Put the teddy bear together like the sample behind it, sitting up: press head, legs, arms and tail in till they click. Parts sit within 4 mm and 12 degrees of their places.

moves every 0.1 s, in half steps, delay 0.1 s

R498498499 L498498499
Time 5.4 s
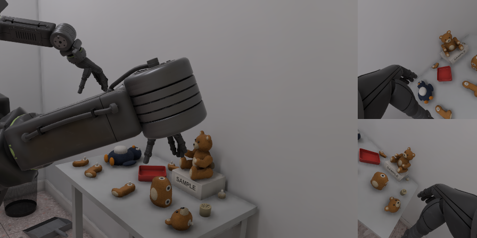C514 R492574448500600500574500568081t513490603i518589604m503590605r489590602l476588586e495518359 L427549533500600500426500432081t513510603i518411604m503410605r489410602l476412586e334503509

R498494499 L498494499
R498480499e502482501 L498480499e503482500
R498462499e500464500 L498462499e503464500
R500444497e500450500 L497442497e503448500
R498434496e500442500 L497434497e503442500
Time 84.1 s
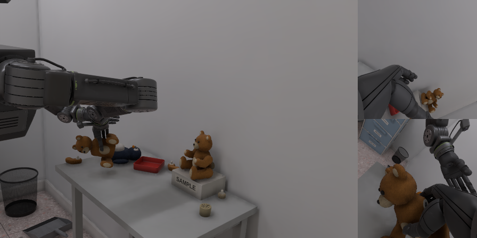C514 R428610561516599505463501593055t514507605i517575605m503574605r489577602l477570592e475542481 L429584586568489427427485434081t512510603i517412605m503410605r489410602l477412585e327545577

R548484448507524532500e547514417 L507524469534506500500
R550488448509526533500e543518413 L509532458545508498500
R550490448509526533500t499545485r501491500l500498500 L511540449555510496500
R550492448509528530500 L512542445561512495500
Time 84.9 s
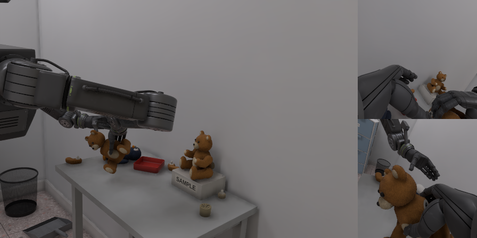C514 R442606546483597514493484598055t512507604i517574605m503574605r490577602l477571591e488547454 L431595573561524424421519442081t512510603i517412605m503410605r489410602l477412585e328549576

R549500447510528532500 L512538435566516489500
R549502447509526533500t502545485i501475497r501491500l500498501 L512536435564518488500
R549504447507526532500 L512532435565518486500
R548506448507526532500 L512532435564518485500
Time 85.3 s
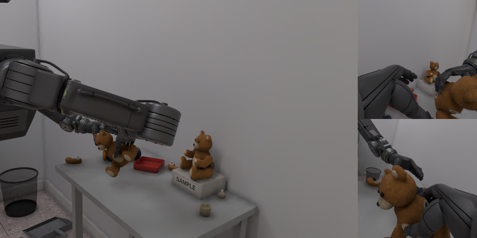C514 R449606538468592523510479597055t512507604i518574605m503574605r490577602l477571591e489551439 L434603563557547432418542460081t512510603i517412605m503410605r489410602l477412585e329553575

R548506448509528530500 L512528435564518485500
R548508448510528532500 L512526435562520484500
R548510448510528532500 L513522433564520482500
R546512447510526532500 L515518435563520480500
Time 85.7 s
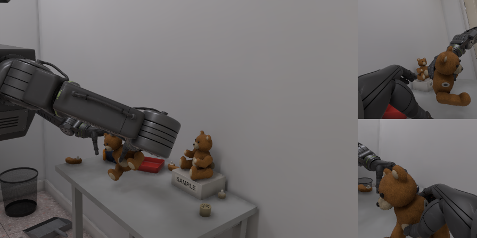C514 R457607531457584533528478593055t512507604i519574605m504574605r490577602l477571592e488553426 L436608554555564446419558486081t512510603i517412605m503410605r489410602l477412585e330557574

R545514449509526530500 L516516436562520478500
R543516450509526530500 L518514434562520478500
R543518450509526530500t503545485m500486498r500492500 L521510434562520478500
R543518450510526529500 L521508434560520477500
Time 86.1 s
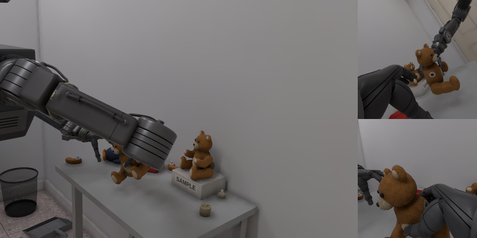C514 R464609523449574543545480587055t512507604i519574605m504574605r490577602l477571592e486555415 L439612544558574464426566517081t512510603i517412605m503410605r489410602l477412585e332562572

R542518452510524529500 L521504434559520476500
R539520452508524528500 L522500435559520476500t500503499i500496498m500497499r500497498l500497498
R542522452509526530500 L525498435560520474500
R541524451509526530500t504545485 L525494435560520474500m500498499r500498499
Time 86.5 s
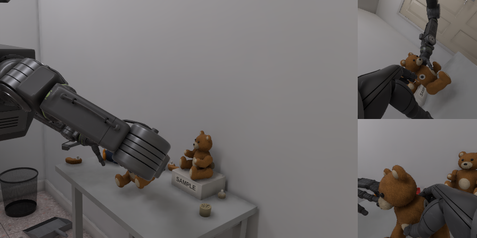C514 R471612516444563554559484579055t512507604i519574605m503574605r490578602l477571592e482556407 L443613534564575482438564546081t512511603i517412604m503409605r489409602l477412585e334566570

R542526452509526530500 L526492433558520473500
R541526451510526529500 L528488435560520471500
R536524457507524526500 L531484434558520470500
R530522463507520524500 L532480433558520470500
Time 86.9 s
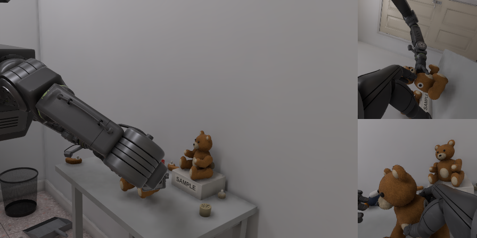C514 R478615509443550565572492569055t512507604i519574605m503574605r490578602l477571592e479558401 L447612525573568499453552571081t512513602i517411604m503407604r489407601l476409583e339570568

R522516474504514517500 L532478433558520470500
R515510481504510511500 L533476434558518470500
R506504489 L535474433558518470500
L536470434557518469500
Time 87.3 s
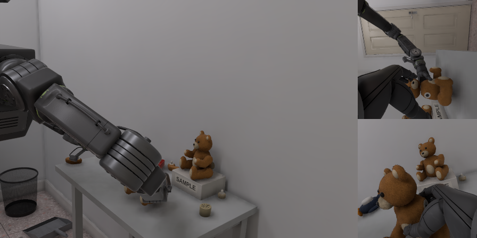C514 R482618504444542572578498562055t512507604i519574605m503574605r490578602l477571592e478558399 L453608515584554510469532589081t512513602i517411604m503407604r489407601l476409583e347571566

Rt505545485i498475497r499491500l501497500 L532470439553516471500
R498498499 L529472446546514476500
L521478458535510480500
L514484470526508485500
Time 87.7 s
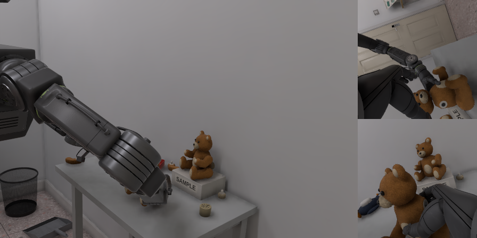C514 R483619504445541572579499561055t514507605i517574605m503574605r489577602l477570592e478558399 L460604505592536516480508598081t512513602i517411604m503407604r489407601l476409583e357570564

Rt502545485i500474496r501492500 L508490484
hold
hold
hold
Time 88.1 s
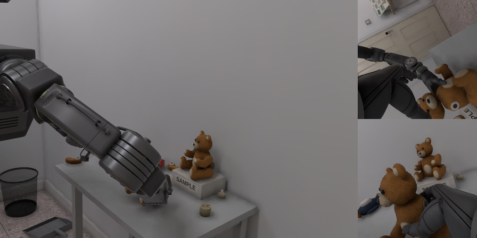C514 R483619504445541572579499561054t515507605i517574605m503574605r489576602l477570592e478558399 L462601502595528516484498599081t512513602i517411604m503407604r489407601l476409583e362569563

Rt501545485
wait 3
R494498501t500545485 L494498501
R493498502
hold
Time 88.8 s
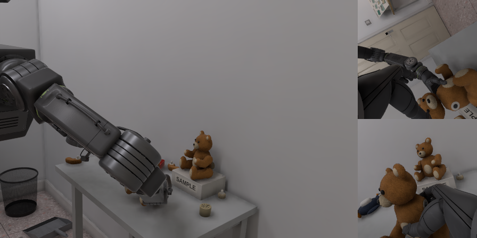C514 R483619504445541572579499561055t514507604i517574605m503574605r489577602l477570592e478558399 L462601501595528516484498599081t512513602i517411604m503407604r489407601l476409583e362569563

hold
hold
R497496500
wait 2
R497500500 L502500501
R496506499 L506502502502500501500
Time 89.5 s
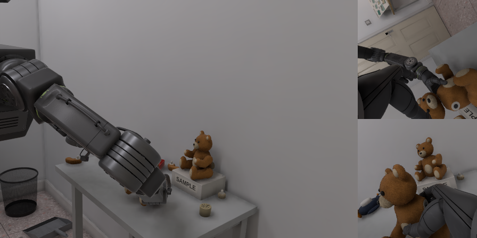C514 R482618504445541572579499561055t513507604i517574605m503574605r489577602l477570592e478558399 L462601502595528516484498599081t512513602i517411604m503407604r489407601l476409583e361569563

R496514499502500501500 L516506506
R497518497 L526510506503502500500
R498520499 L533512507
R498518499t500545485i501474497r501492500l500498501 L538512508
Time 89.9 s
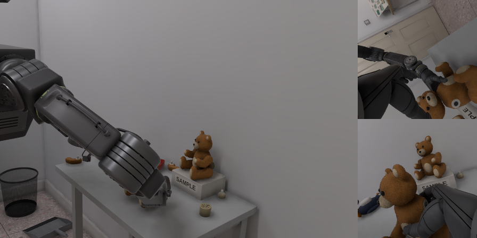C514 R482620504444540573579499561055t513507604i517574605m503574605r489577602l477570592e478559400 L464602502594529516484498599081t512513602i517411604m503407604r489407601l476409583e363568563

L541512507
R498506499 L543514507502500501500
R497502500 L546514507
L548514508
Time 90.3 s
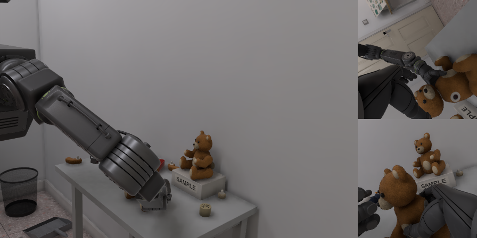C514 R482623504444540573579499561055t511507604i518574606m503574605r490577602l477571592e478561401 L471605503595528515485497599081t512513602i517411604m503407604r489407601l476409583e367569560

L546512507
L541512507t500496501i500503501m500503501r500503501l500502502
L531508507t500490502i500508501m500509501r500509501l500506504
L520504504t500487502i500512501m500512501r500512501l500509505
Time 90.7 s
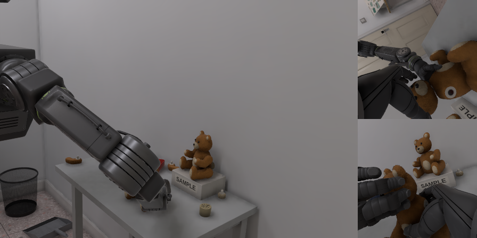C514 R483623504444540573579499561055t511507604i518574606m503574605r490577602l477571592e478561401 L479607505594529516485496599081t512513602i517412605m503408604r489408601l476410584e373570556

Lt500492501m500511500r500511501l500508504
Rt503545485i499475496l500498500 Lt500495500i501493498m500512500r500512500
Lt500492501i500498500m500501500r500504500l500504502
Lt501473500i500510502m500503501r500503500
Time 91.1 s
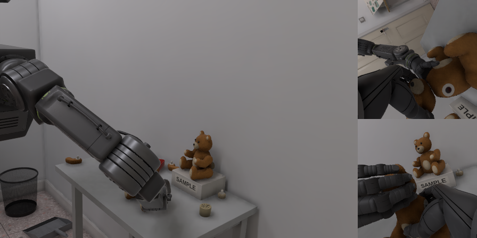C514 R483623504444540573579499561055t512507604i518574606m503574605r490577602l477571592e478561401 L481608505594529516485496599069t513502604i517420606m503422605r489421602l476419589e375570555

Lt502456494i499523502m500507500r500505501
Lt503453490i499522500m500512499r500508501
Li499522499m501514498l500501500
hold
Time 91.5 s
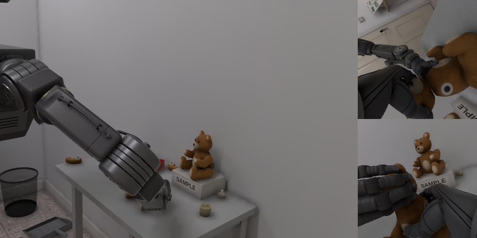C514 R483623504444540573579499561055t512507604i517574605m503574605r490577602l477571592e478561401 L481608505594529516485496599064t513498605i518422607m503421605r489419602l476422590e375570555

L497498497498496499500
L497498497498492499500
Rt503545485l500497501 L498498496498484499500
L498498496498476499500
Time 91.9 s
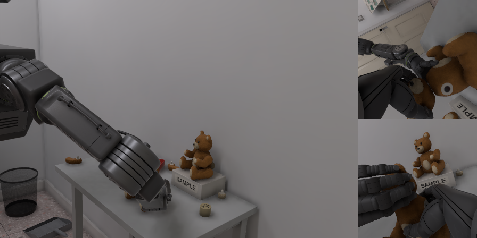C514 R482623504444540573579499561055t512507604i517574605m503574605r490577602l477571592e478561401 L481608505594529518482496598064t513498605i518422606m503421605r489419602l477422590e374570555

L499498494500470500500
Rr500492500l500499500 L498500493500466500500
L498498493500464500500
L498498493498464499500
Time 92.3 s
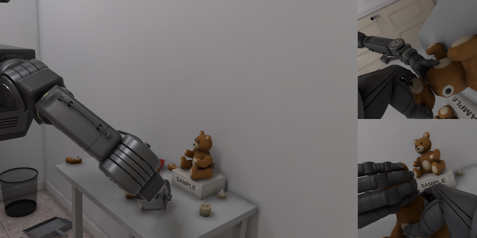C514 R483623504444540573579499561055t512507604i517574605m503574605r489577602l476571592e478561401 L482608505590528533467496594064t513498605i518422606m503421605r489419602l476422590e374573552

L499498494498464499500
L499498494498464499500
L499498494498464499500
L499498494498466499500
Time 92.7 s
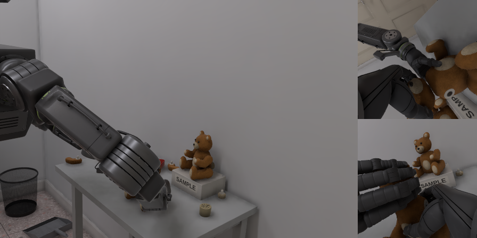C514 R483623504444540573579499561055t512507604i517574605m503574605r489577602l476571592e478561401 L482608505582529549450496586064t513498605i518422606m503421605r489419602l476422590e374578547

R496498499l501498500 L499498494500472500500
L500498497500478500500
L500498497
Lt501455489m501514499r501508501
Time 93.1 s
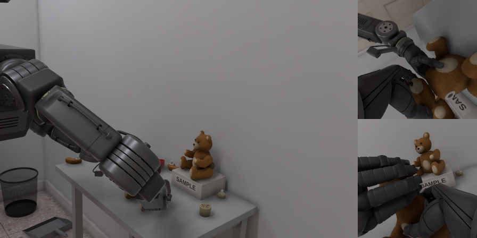C514 R483623504444540573579499561055t513507604i517574605m503574605r489577602l477571592e478561401 L482608505574529560438496578064t513498605i518422606m503421605r489419602l476422590e376582542

Rl500497501
hold
hold
Rt501525496i500487499m500493499r500496500l501499500
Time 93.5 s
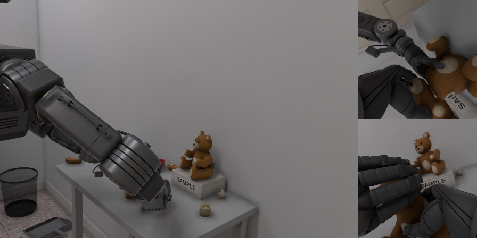C514 R482623504444540573579499561055t513507604i517574605m503574605r489577602l476571592e478561401 L482608505573529562436496577064t512498605i518422606m503421605r490419602l476422590e376583540

Rt499500500i500500501m500499500r500500501l500500499
R498498499t500499500i500501500m500501500r500501500l500501500
Rt500499500i500501500m500501500r500502500l500502500
Rt500499500i500501500m500502500r500502500l501501501
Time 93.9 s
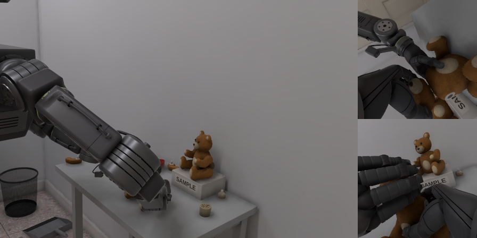C514 R482623504444540573579499561059t513504604i517576605m503576605r489579602l476572592e478561401 L482608505573529562436496577064t512497605i518422606m503421605r490419602l476422590e376583540

Rt500498500i500502500m500503500r500503500l500503500
Rt500492499i500508500m500508500r500508500l500507498
Rt500488499i500510499m501513499r500511498l500511495
Rt500488499i500512497m501513498r500513496
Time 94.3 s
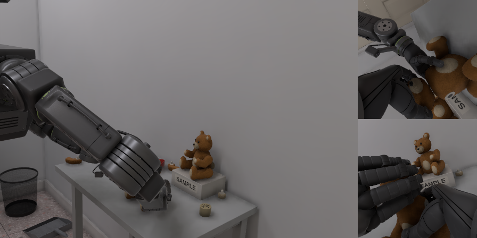C514 R483623504444540573579499561070t513499604i517583606m503582606r489585603l477578591e478561401 L482608505573529562436496577064t512497605i518422606m503421605r490419602l476422590e376583540

Rt500493500i500507498m500507499r500507498l500507497
Rt500498500i500502499m500501500r500502500
Ri500498501m500497501r500498502l499504498
Ri500496501m500496501r500496502 Lt503456490r500508500
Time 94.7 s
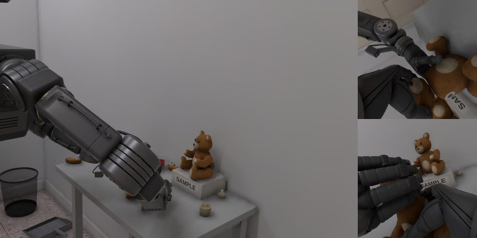C514 R483623504444540573579499561081t513490603i517590604m503591604r489594600l477584588e478561401 L482608505573529562436496577064t513497605i518421606m503421605r490419602l476422590e376583540

Rt500501500r500496501
Rr500496501
hold
R498498499
hold
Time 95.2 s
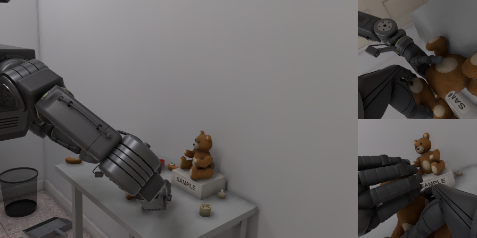C514 R483623504444540573579499561081t513492604i517587604m503588605r489588602l477586587e478561401 L482608505573529562436496577064t514497605i518421606m503421605r490419602l476422590e376583540

R502494494
R506490487 Lt500456490i499523500m502515499r500508501
R513482475
R523474459
R530462442498500496500
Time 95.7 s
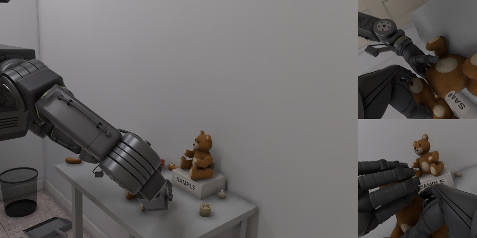C514 R484622502444540573579499561081t513491604i517587604m503588605r489588602l477586587e478559400 L482608505573529562436496577064t514497605i518421606m503421605r489419602l476422590e376583540

R532446423496498489500
R531430409492496481500
R526418399489496475500
R520408397484492469500t500508501i500492501m500495500r500496500l500496502
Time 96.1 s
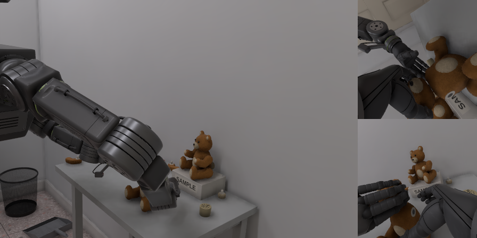C514 R489615491446544572579496562081t513491604i517587604m503588605r489588602l477586587e478548393 L482608505573529562436496577064t513497605i518421606m503421605r489419602l476422590e376583540

R517400397481488464500
R515392406479482457500t500507501i500493501m500495500r500496500l500496502
R516388417474476450500t500505500i500495500m500495500r500496500l500495502
R514390436471468447500t499504500i500495500m500495500r500496500l500495502
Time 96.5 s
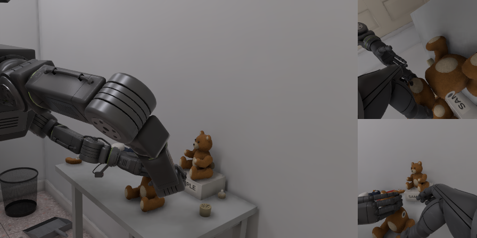C514 R493601475453560564574488566069t513499605i517579605m503583605r489584602l477581589e474526385 L482608505573529562436496577064t513497605i518421606m503421605r489419602l476422590e376583540

R511396458466462444500t500504500m500495500r500496500e463360514
R506408484466456444500t500505500i500495500m500495500r500495500l500495501e475374534
R501424511466452446500i500495500m500495500r500495500l500494501
R495444535470452452500t500504500i501495500m500495500r500495500l500495500 Lt499456489i498523499
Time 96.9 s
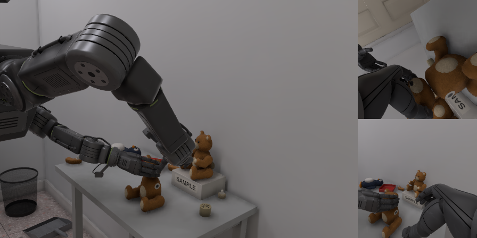C514 R496585466464582544556481581058t513504605i517574605m503576605r489579602l477575592e468503384 L482608505573529562436496577064t513497605i518421606m503421605r489419602l476422590e376583540

R487464554473450457500t500504500i501495500m500495500r500495500l500496500
R481480567476452463500t500504500i500495500m500495500r500495500l500496500
R475496578481452466500t500504500i500495500m500495500r500495500l500496500
R470508587483452470500t500504500i500495500m500495500r500495500l500496500
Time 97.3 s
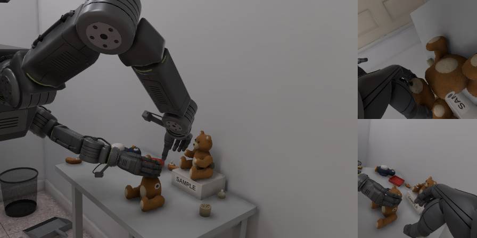C514 R496578472478595522527484595047t513509605i518567605m503570605r489572602l477568592e469491395 L482608505573529562436496577064t512497605i517421606m503421605r489419602l476422590e376583540

R465518593486452473500t500504500i500495500m500495500r500495500l500496500
R458530598489450475500t500504500i500495500m500495500r500495500l500496500
R453538601491450480500t500504500i500495500m500495500r500495500l500496500
R450544599494452482500t500504500i500495500m500495500r500495500l500496500
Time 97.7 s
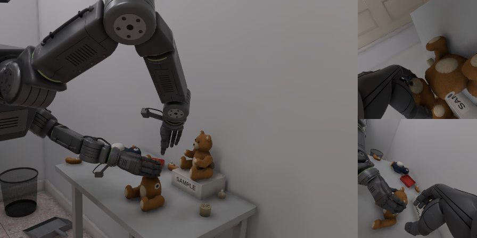C514 R492581485489599508499492600036t513514605i518561605m503564605r489566602l477563592e476488411 L482608505573529562436496577064t512497605i517421606m503421605r489419602l476422590e376583540

R449544593496458486500t500505500i500495500m500495500r500495500l500496500
R455540577499464489500t500505500i500495500m500495500r500495500l500495500
R463530558499474492500t500505500i500495500m500495500r500495500l500495500
R475520537499482494500t500505500i500495500m500495500r500495500l500495500
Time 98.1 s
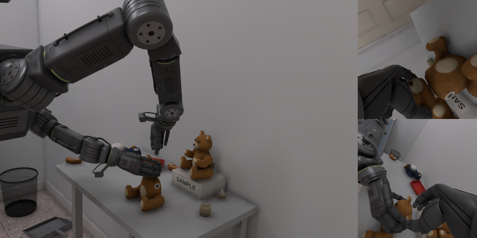C514 R485588500497600502474497597025t513519605i518555605m504558605r489560602l477558592e481491428 L482608505573529562436496577064t512497605i517421606m503421605r489419602l476422590e376583540

Rt500505500i500494500m500495500r500494500l500494500
R494504508t500505500i500494500m500495500r500494500l500494500
Rt500505500i500494500m500495500r500494500l500494500
Rt500506500i500494500m500495500r500494500l500494500
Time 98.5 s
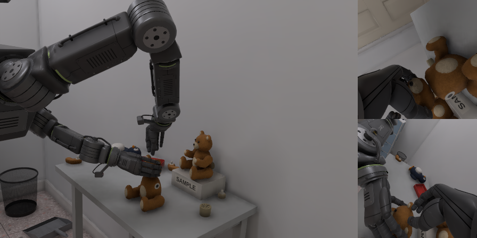C514 R482591504499600502466498594012t513525605i518548606m504551605r489553602l477551592e483493434 L482608505573529562436496577064t512497605i517421606m503421605r489419602l476422590e376583540

Rt500506500m500495500r500494500l500495500
Rt500506500m500495500r500494500
R497500500t499506500m500495500r500495500 L497500500501500498500
R498506499i500499499m500499499 L496500499504502495500
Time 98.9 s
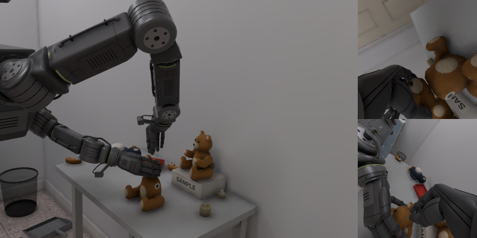C514 R482591505499600502466498594000t513531605i518543606m504545606r489545603l477544592e483493434 L482608505573529562436496577064t512497605i517421606m503421605r489419602l476422590e376583540

R498514499t501512495i499493497m500497498 L494500498507504495500
R498524499498500499500t503523489i498487495m500494497 L494500498507504495500
R498532499t504529483i498483492m501491496
R498534499t503519491i499487495m501495498 L497500500504502498500
